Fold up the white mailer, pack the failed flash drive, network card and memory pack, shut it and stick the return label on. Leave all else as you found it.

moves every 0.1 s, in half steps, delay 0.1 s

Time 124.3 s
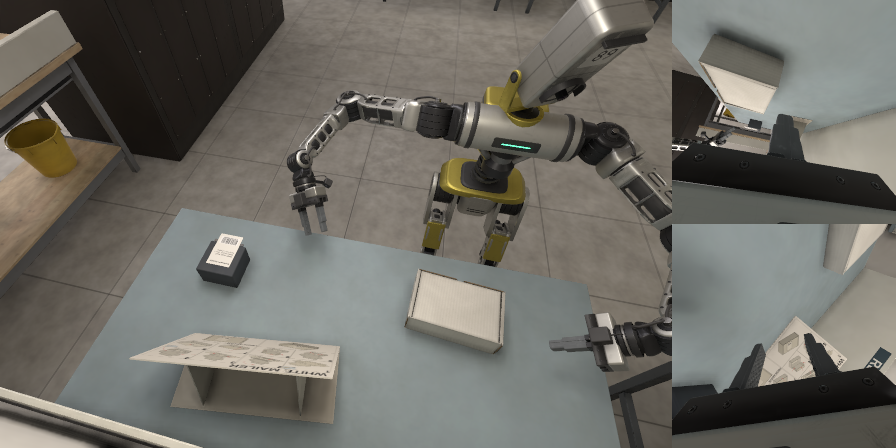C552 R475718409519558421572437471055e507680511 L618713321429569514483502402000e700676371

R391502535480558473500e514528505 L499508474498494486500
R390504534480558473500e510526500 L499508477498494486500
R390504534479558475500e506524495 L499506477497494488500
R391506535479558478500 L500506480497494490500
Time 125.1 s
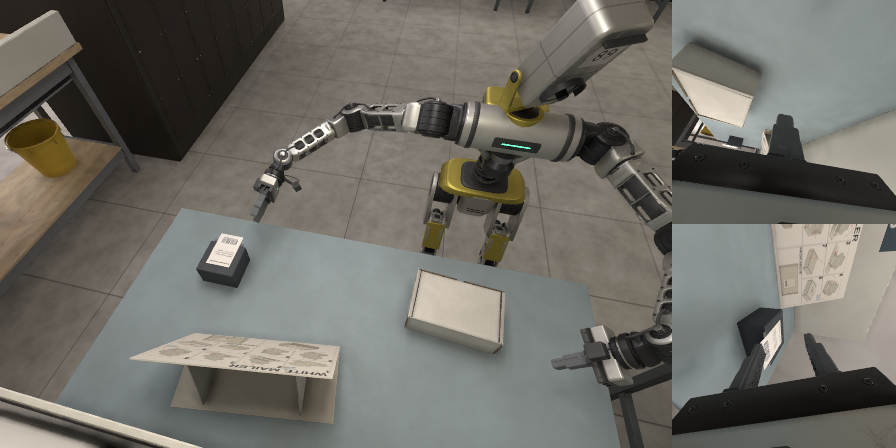C552 R426720425459532414506407463055e510691509 L618716311441581506492501400000e691672367

R458502514491524491500
hold
hold
R501498498
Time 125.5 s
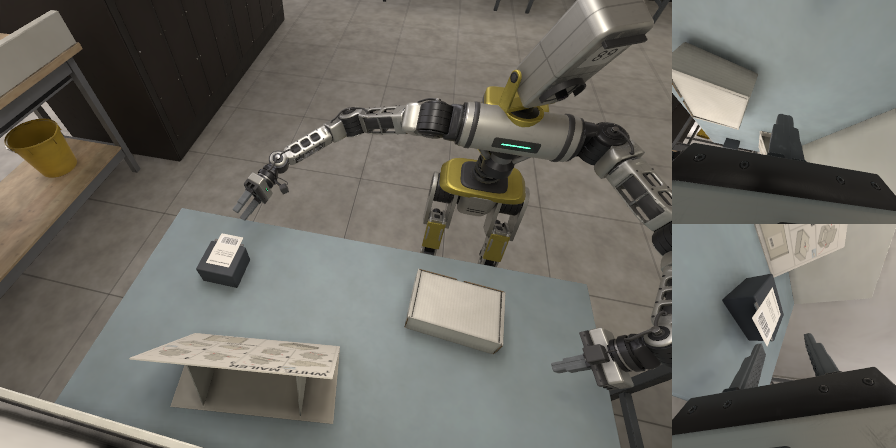C552 R416721429445529421492405471055e508692507 L617717310442582504493500400000e690671367

hold
R500500500
hold
Re495484504
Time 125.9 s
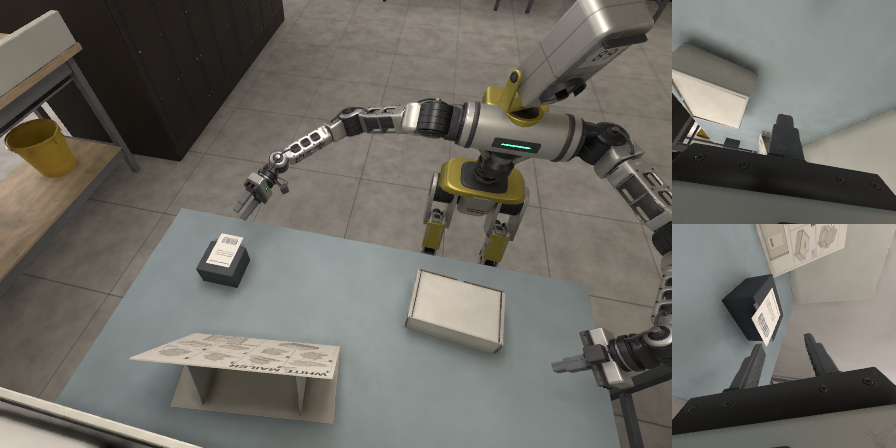C552 R416721429445529421492405470055e508691507 L617717310442582504493500400000e690671367

Re489472505
hold
Re493480503
Re490474503
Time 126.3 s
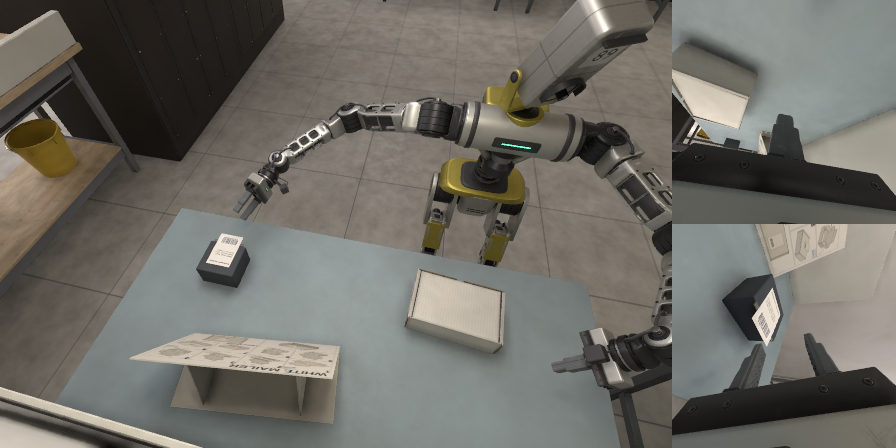C552 R416721429446529421492405470055e507688507 L617717310442582504493500400000e690671367

hold
Re493480500 L500500500
hold
Re491478499
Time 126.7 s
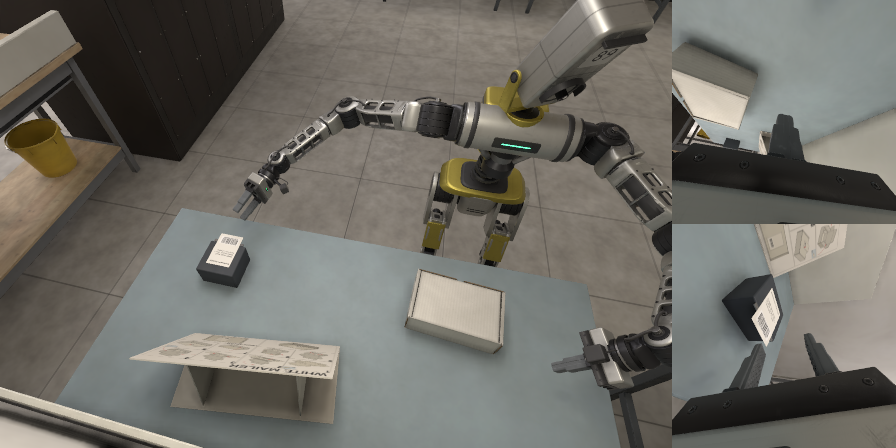C552 R416721429446529421492405470055e505683508 L617717310442582504493500400000e690672367

hold
Re492480497
hold
Re492480497
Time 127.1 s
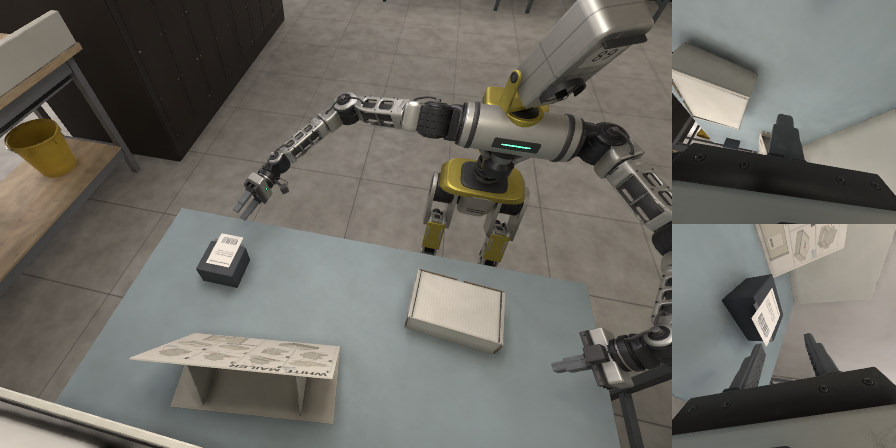C552 R416721429446529421492405470055e503678507 L617717310442582504493500400000e690671367

hold
Re492480494
hold
Re493476493
